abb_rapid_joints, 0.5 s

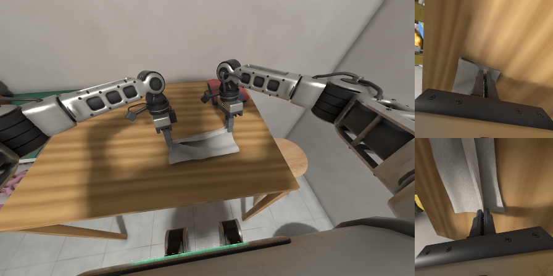R joints 74 25 -82 72 -94 101 -54, 468 -148 35, -30 -5 -95, 93 18 -31, 4. L joints 74 23 -85 79 92 -94 -24, 434 85 34, -31 -5 -95, 93 18 -31, 5. Torso joints 339. Base. Head -8 52. Camera 114 -11 445, 61 -9 -79, -14 -99 0
T_ROB_R: MoveAbsJ [73.8,25.0,-82.2,71.5,-93.5,100.6,-54.4], vmax, fine, tool0;
T_ROB_R: g_MoveTo 3.8;
T_ROB_L: MoveAbsJ [74.0,23.4,-84.8,79.2,92.4,-93.8,-23.7], vmax, fine, tool0;
T_ROB_L: g_MoveTo 4.6;
Set_torso [338.9];
Set_base [0.0,0.0,0.0];
Set_head [-8.0,52.0];

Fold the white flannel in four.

T_ROB_R: MoveAbsJ [73.6,23.8,-82.6,69.1,-93.9,100.5,-55.5], vmax, fine, tool0;
T_ROB_R: g_MoveTo 0.0;
T_ROB_L: MoveAbsJ [73.5,22.6,-85.0,76.7,92.2,-93.7,-25.5], vmax, fine, tool0;
T_ROB_L: g_MoveTo 4.0;
Set_base [-0.1,0.0,0.0];
